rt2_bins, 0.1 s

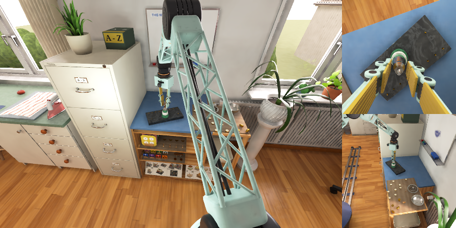R 906 -319 158, 0 0 -100, 90 43 0, 39. Base. Camera 53 164 817, 67 -42 -62, -54 -84 0

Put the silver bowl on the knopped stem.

0 128 128 137 128 128 128 198 128 128 128
